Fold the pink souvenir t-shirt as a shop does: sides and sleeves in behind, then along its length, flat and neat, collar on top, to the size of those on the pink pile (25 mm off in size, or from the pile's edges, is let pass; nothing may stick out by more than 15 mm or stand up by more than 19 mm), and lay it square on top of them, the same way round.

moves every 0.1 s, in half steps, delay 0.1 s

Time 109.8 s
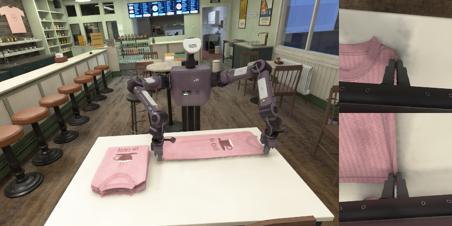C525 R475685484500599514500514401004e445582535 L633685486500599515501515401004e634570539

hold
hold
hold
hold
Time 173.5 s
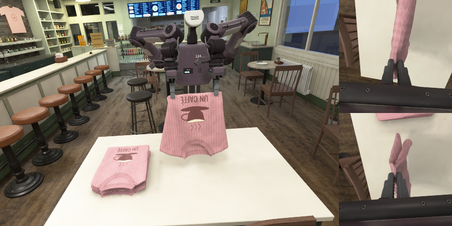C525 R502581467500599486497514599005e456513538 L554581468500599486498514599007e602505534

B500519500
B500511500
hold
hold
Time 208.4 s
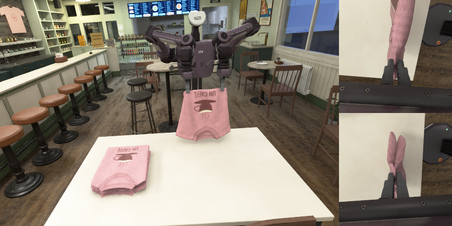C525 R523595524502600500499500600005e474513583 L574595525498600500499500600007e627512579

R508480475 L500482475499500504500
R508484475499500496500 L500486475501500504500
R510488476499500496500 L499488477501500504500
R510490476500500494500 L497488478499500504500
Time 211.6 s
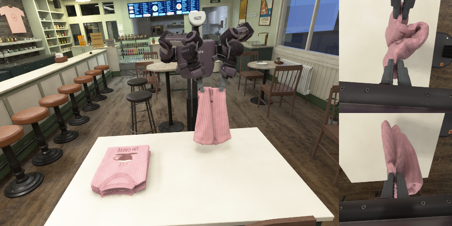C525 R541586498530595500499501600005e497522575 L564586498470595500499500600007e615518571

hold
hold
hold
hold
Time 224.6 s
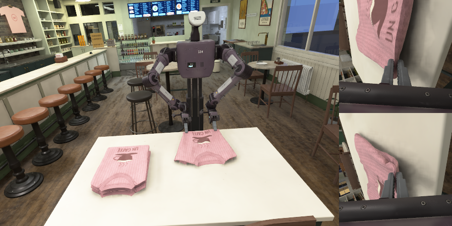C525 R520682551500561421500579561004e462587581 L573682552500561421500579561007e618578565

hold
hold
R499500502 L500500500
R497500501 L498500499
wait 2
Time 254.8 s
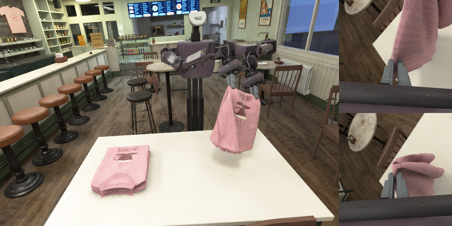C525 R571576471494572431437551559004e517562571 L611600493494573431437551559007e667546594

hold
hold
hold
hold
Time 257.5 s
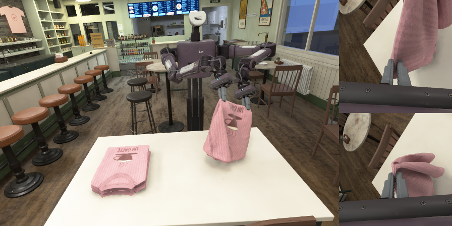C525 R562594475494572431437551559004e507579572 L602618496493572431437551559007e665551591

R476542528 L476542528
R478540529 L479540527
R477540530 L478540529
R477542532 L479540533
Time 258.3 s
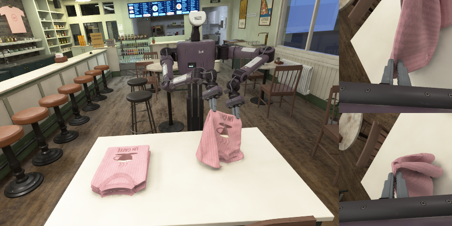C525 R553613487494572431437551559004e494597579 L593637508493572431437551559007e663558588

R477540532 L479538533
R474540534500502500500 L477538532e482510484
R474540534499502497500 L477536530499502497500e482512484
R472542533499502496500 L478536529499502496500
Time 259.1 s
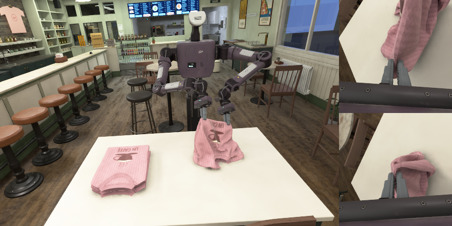C525 R542632501495572431441554560004e477607590 L584654521495572431441554560007e658565583

R467540531501506492500 L478528522501506492500
R464540532503508491500 L477522518501508490500
R462540532504510489500 L478520516502512488500
R462542532502514486500 L480518517502514486500
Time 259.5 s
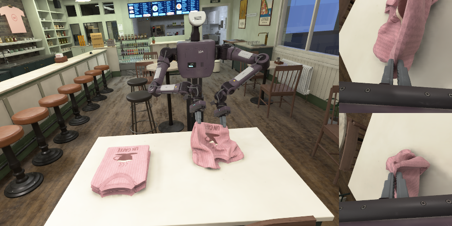C525 R535641507497573432448557564004e468609596 L579660525496573431448557564007e653568579

R463542534501514484500 L480516515503514484500
R465542537501514484500 L481516513501512484500
R467542537501514485500 L481516513499512485500
R471542537499512485500e460494531 L484518518499512485500
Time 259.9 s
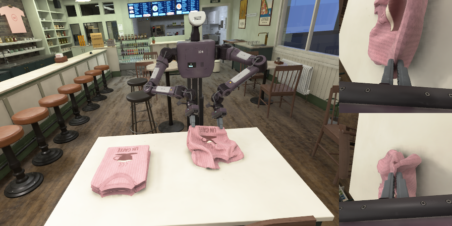C525 R527651515498575433463561570004e458610604 L575664528498574433462562569007e647570576

R473540537497512484500e457486528 L486518518497512484500
R475542542494512485500e457480522 L486516518495514484500
R479540544492512485500 L487514519492514485500
R481540544490514484500 L487516521492512485500
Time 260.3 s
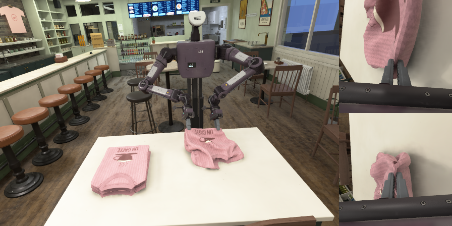C525 R522660523500573431476567571004e448607610 L572668531500572431477567570007e641572572

R483540545490512486500 L488516523492510487500
R485540546490510486500 L491518527491510489500
R487536544491510489500 L493520527490510491500
R490534543492510491500 L492520529492508491500
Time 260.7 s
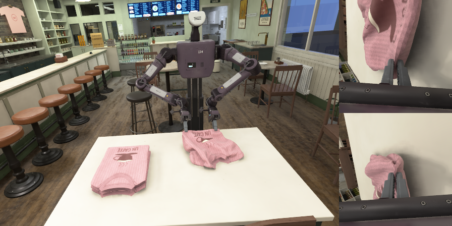C525 R518669533502568426490573567004e442602612 L569672536501567426489573567007e633574569

R494532542494508494500 L494520530494506492500
R495530540493506496500 L496520530494504494500
R496524537495504496500 L499518529495504496500
R499520534495504496500 L499518529497504497500
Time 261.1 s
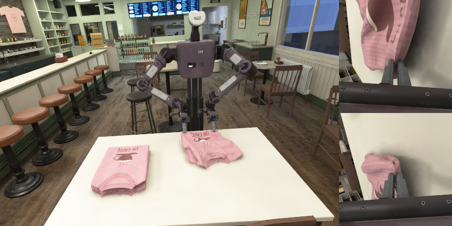C525 R517676541501564423496577564004e443604613 L568677542501564423496577563007e626576567

R501518530 L498516525497502497500
R499518527498502499500 L499512523
R499512521499502497500 L502510520498502499500
R501510517 L501508517498502499500
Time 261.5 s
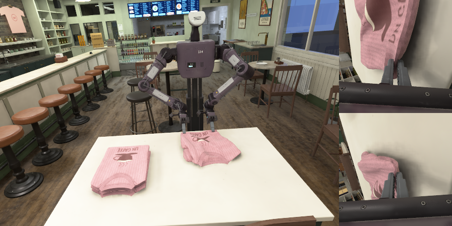C525 R516681547501562422499578562004e445607615 L568680547501562422498578562007e621579567

R502506513498502499500 L501504511
R503504511 L501504509
hold
hold
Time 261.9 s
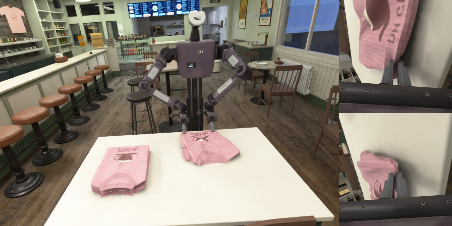C525 R516682549501562421500579562004e446608615 L568682549500562421499579562007e619580566

L499498502498500499500
hold
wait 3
L502500501
L504500499
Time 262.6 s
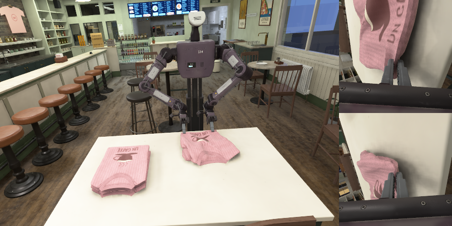C525 R516682549501562421500579562004e446608616 L568682549501561421499579561007e619580567

hold
hold
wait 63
R501494496 L500496500502500501500
R501490492500498500500 L501490496
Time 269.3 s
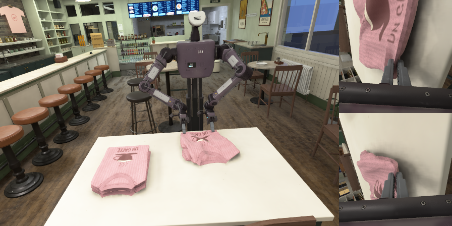C525 R516682549501562421500579562004e446608616 L568682549501561421499579561007e619580566

R500484487502498501500 L503484491503500499500
R499478483504500499500 L503478484504500499500
R501470477504500499500 L501472477504500499500
R501464473504500499500 L501464473506500500500
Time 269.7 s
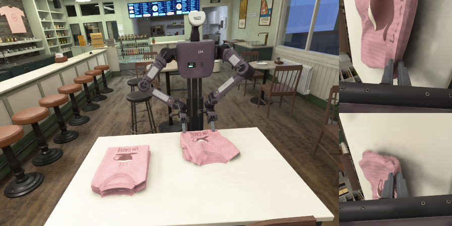C525 R516679546501563422499578563004e444606615 L568679547501563422499578563007e623578567

R502458467506500500500 L501458466506500500500
R502454461508500501500 L502452461506500500500
R502446456509500499500 L502448456508500501500
R500442454507500498500 L499444453508500501500
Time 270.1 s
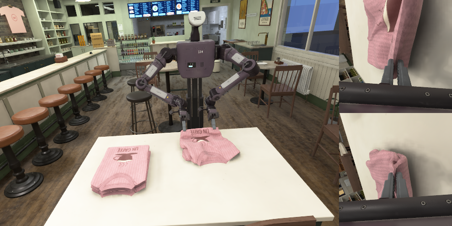C525 R517670538501567426499574567004e441603614 L568670539501567426500574567007e632574569

R499442453506500500500 L497442451506500500500
R501442452508500501500 L497440451506500500500
R499442451509500499500 L499440451506500500500
R495444452507500498500 L499440451507500498500
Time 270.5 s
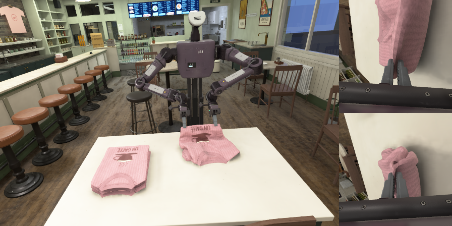C525 R517657527501571429499571571004e441604616 L568658528501571430499570571007e640573572

R495444452507502498500 L498438449508500496500
R497444453507502498500 L496438448506502496500
R497444453506502496500 L494436448506502496500
R497444453506502496500 L495436450506502496500
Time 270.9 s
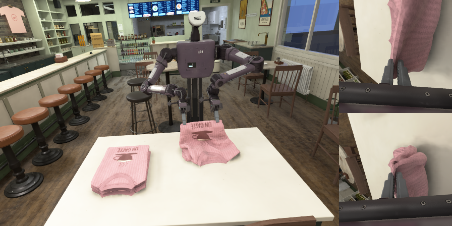C525 R516645516502575433501567575004e453613615 L567645516502575434501566575007e639569571

R496444454506502496500 L497434451506502494500
R498444455506504496500 L497434451504502493500
R497444457504504495500 L497434453504502495500
R497444459504504493500e562486447 L495434452504504495500
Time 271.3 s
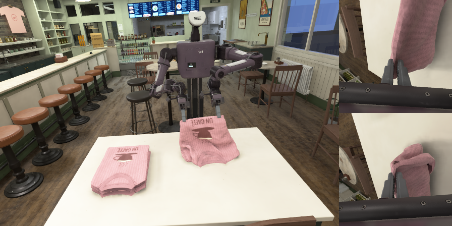C525 R515634506504577437505563578004e470618608 L567631505504578437505563578007e635562567

R497440459504504493500 L494430449503504492500
R493436458503506492500 L490426448503506492500e461450485
R488436458503508492500e558470452 L487422445503508491500e454444487
R486434460503508492500e551466454 L483420442503508491500e446440491
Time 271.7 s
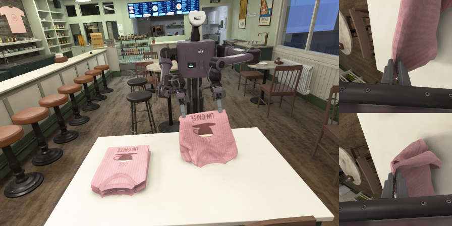C525 R514622496506579439511560579004e484614596 L565616493506579439511560579007e629553565

R487436464501510490500 L480422445501510490500e439440493
R482438467501512490500 L476420446499512489500e434450495
R479444474501514490500 L472424451499512489500e429454500
R478452484500514487500 L471432459499512489500e427454505
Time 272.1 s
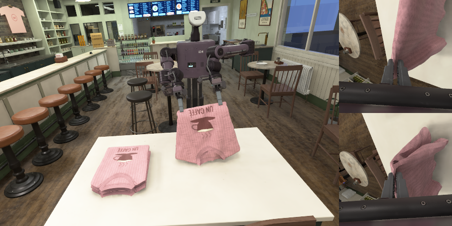C525 R511608486508580440521557579004e495607587 L561599480507580440522557579007e616540563

R478462495498514487500 L470440471498514487500e430468507
R479470506496516488500 L468448483496516486500
R473478517494518485500 L461454491496516486500
R470484526495518484500 L452458499495518484500
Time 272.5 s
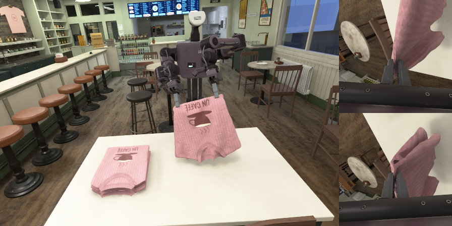C525 R506600484508579439535555576004e498603584 L554586472508579439535555576007e603532565

R465490530495518484500 L444462505493520483500e432484515
R462494534494520485500 L442468508492518485500e435484519
R463498536494518485500 L443472513492518485500
R468500534494516487500 L449478515494516487500
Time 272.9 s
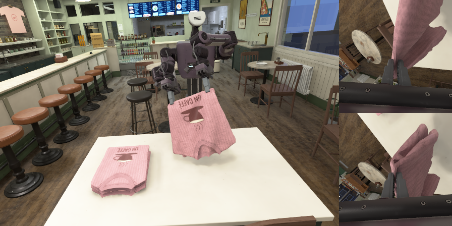C525 R498599490509575434552553567004e503607589 L542578472509575435552553567007e590528568

R475502530495514490500 L460484514495512490500
R482502523496510492500 L470488513494510492500
R488502517498508493500 L479492512496508494500
R493500515497506495500 L488494511497506497500
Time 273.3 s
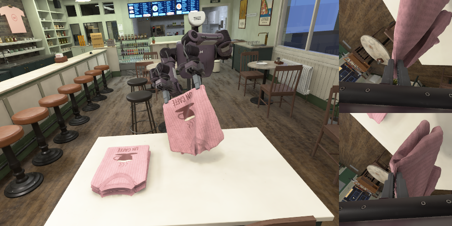C525 R492599496508572431563550559004e506611593 L531574474508572431563550559007e582526571

L496496507
hold
R501498503
hold
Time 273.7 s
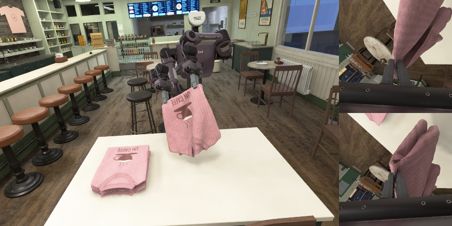C525 R490600497508571430565550557004e506612595 L529574475507571430565550557007e581526571

hold
hold
R504494506 L504498506500500500500
L506496506
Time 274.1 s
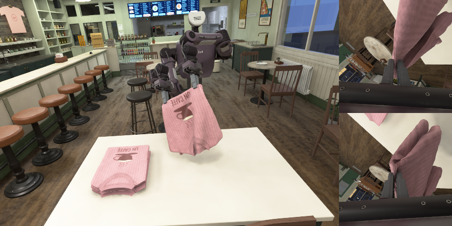C525 R490600497508571430565550557004e506612595 L529574475507571430565550557007e581526571

L506496506
hold
hold
hold
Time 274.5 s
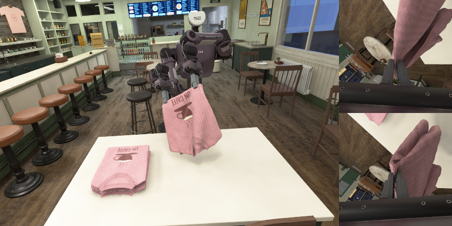C525 R491600497508571430565550557004e507612595 L530574475507571430565550557007e582526571

hold
hold
hold
hold
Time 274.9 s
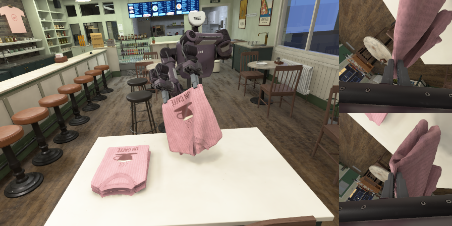C525 R491600497508571430565550557004e507612595 L530574475507571430565550557007e582526571

hold
hold
hold
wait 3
R503500503 L503502503
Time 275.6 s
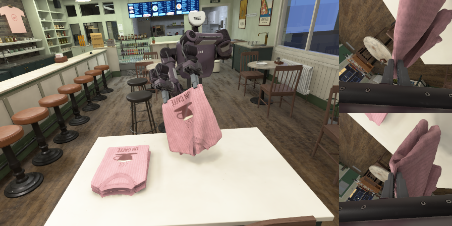C525 R491600497508571430565550557004e507612595 L530574475507571430565550557007e582526571

R503504503 L503506503
R501510504 L505512504
R501516504 L504516506
R504520506 L506522506
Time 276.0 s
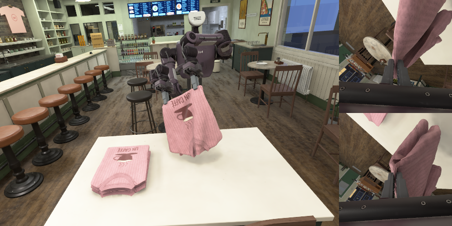C525 R491602497508571430565550557004e505613596 L530576475507571430565550557007e582526571

R506526506 L506526506
R506528506 L510530508
R510532508500500500500 L512534508
R516536509 L516536509
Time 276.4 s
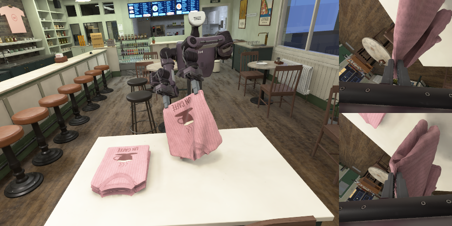C525 R492608498508571430565550557004e499618600 L531583476507571430565550557007e585528569

R520538511 L522540511
R528540511 L532542513
R535542514 L537542514
R541542518 L541540516
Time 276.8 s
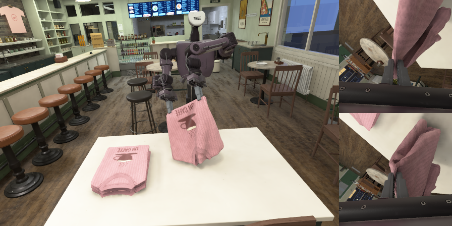C525 R496618499508571430565550557004e488622608 L536592478507571430565550557007e591530567

R540540519 L542542518
R538540519 L539542521
R535540520 L537540523
R532540523499498502500 L534540524502498501500
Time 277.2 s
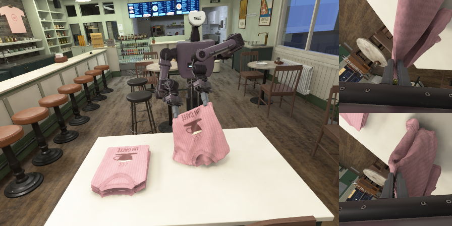C525 R505627503508571430565550557004e477624616 L544601481507571430565550557007e601532565

R530538525501498503500 L535542528
R529538526501498503500 L534542530501498503500
R531536527501496503500 L537542529501496503500
R530536525501496503500 L537542527501496503500
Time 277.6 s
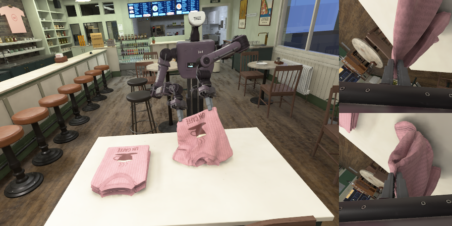C525 R511636508507572431563550559004e468623620 L551611487508572431564550559007e609535564

R530532523501496503500 L537540527503496505500
R530530518503494505500 L539540528502494507500
R530526516503492509500 L544540527502492507500
R530524512503490511500 L546542526503490509500
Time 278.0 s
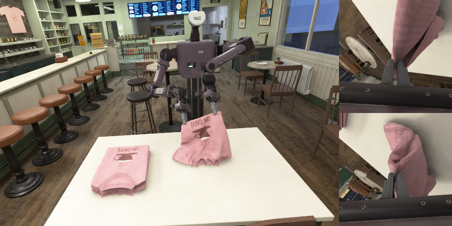C525 R518644512508573432559551562004e463622622 L560620492508573432559552562007e617538564

R528520509502488513500 L546542526504488514500
R527520509502486513500 L546544528501486515500
R527518509501486515500 L543544529501486515500
R524518510501488515500 L541544530501488515500
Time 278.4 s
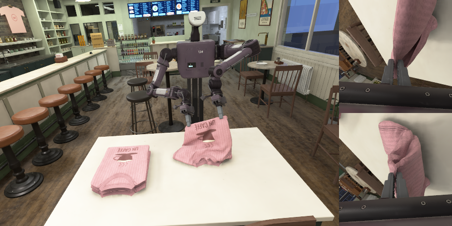C525 R524649514506575434547556568004e461620618 L570631498506575434547556568007e627543565

R522520511501488515500 L540542532501488515500
R522522516499486515500 L537544535500488513500
R522522518500488513500 L532544536500488513500
R522522518500488513500 L531544540500488513500
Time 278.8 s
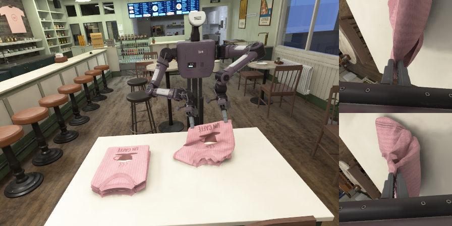C525 R529653517504576435534560572004e460617613 L578641505504576435535560572007e637548568

R521522520498488514500 L530544542498488514500
R520522523498488514500 L530546544498488514500
R519522525498488512500 L525546544498488514500
R517524527498488512500 L520544547496490511500
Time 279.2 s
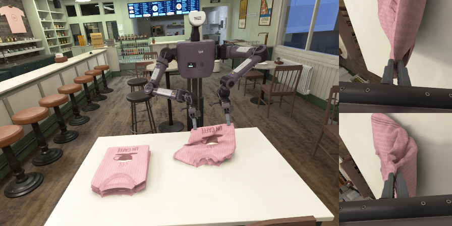C525 R534659521502575434521564574004e458613609 L585651513502576435521564574007e645553573

R510526527496490511500 L514544547497492509500
R506528527497492509500 L508542545497492509500e520536517
R503528530497492508500 L505542544497492509500e520540517
R499528534497492508500 L502542545496492507500
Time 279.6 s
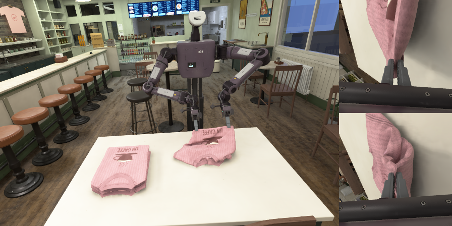C525 R536665526501574433511567574004e456609605 L588661523501574433511567574007e650560576

R495530534496492507500 L498540546496494507500
R493530534496494505500 L494538544496496505500
R492528531496494505500 L493536542496496505500
R492524531498496506500 L492532537498496506500
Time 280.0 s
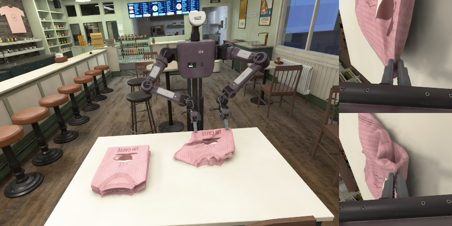C525 R535672533501572431504569572004e454605602 L587670532501572431504569572007e650565576

R491522528499498504500 L493530535499496504500
R491520527499498502500 L492524531
R491518522497498501500 L491520527497498501500
R491514520497498501500 L491516522
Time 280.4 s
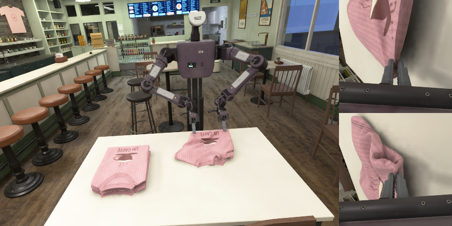C525 R533677539501572430501570572004e453603600 L585676539501572430501570572007e645569574

R492510516499498502500 L492514518499498502500
R494508513499498502500 L494510513
R497504509 L499506510
hold
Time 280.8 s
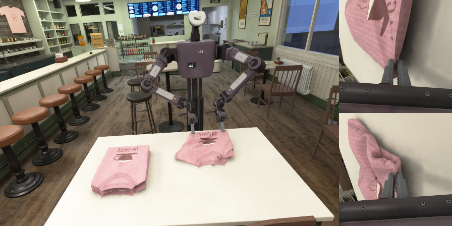C525 R531679542501571429499571571004e452602599 L584679542501571430499570571007e642571572

R501500503
L497498501
hold
hold
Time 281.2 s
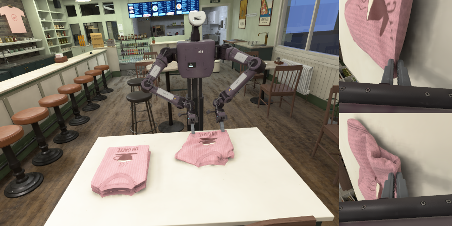C525 R532679542501571429499571571004e453602598 L584679542501571430499570571007e641571572

hold
R497500501
L497500501
hold
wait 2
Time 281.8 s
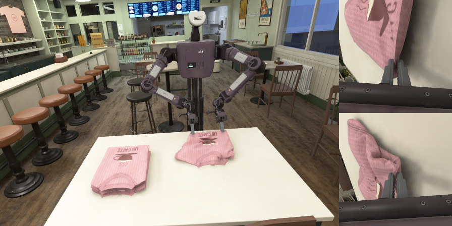C525 R531679542501571429499571571004e452602599 L583679542501571430499570571007e641572572

hold
R499498502500500500523 L499498502498500499521
hold
R499500504
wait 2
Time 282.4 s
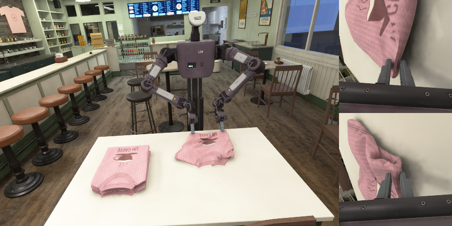C525 R531680542501571430499570571023e452602599 L583679542501571429500571571023e641572572

hold
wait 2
L501498504
R500494506 L500494506
R500490513 L500490513
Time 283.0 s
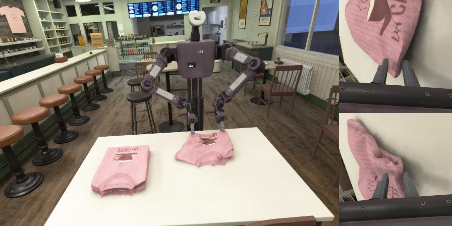C525 R531680542501571430499570571027e452602599 L583679543501571429500571571028e641572572

R501486517 L502486520
R501482521 L501480521
R501480523 L501476521
R500478519502500501503 L500474519504498501500
